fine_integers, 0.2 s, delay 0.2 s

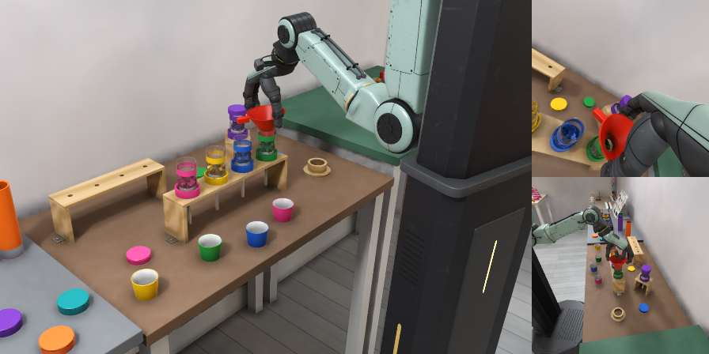R 487 21 226, -3 -8 -100, 100 0 -3, 89, tips 20 2 148, 31 110 150, 8 110 149, -13 49 80. Camera -603 738 733, 74 -49 -47, -54 -84 2
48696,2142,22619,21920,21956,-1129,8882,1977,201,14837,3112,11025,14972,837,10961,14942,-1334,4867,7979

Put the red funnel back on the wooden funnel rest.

48810,2145,23188,21925,21956,-1134,7149,1987,1474,14927,3093,10369,15071,837,10407,14977,-1334,4867,7579
